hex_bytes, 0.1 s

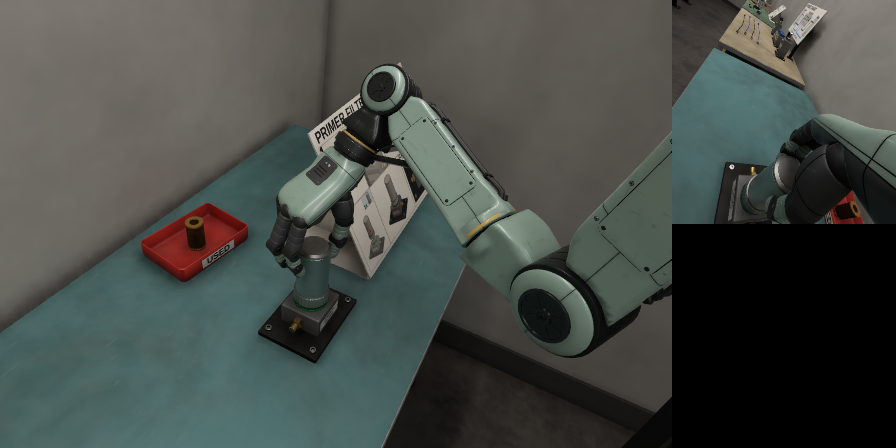R 8 489 525, 0 100 0, -84 0 -55, 45, tips 19 24 149, 31 88 150, 8 88 150, -13 49 79. Camera 636, 5 63 78, 100 -9 0

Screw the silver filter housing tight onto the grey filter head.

80580C8047FF8049C9C2180D84E7C88007D37E47FE7D37ED800800800
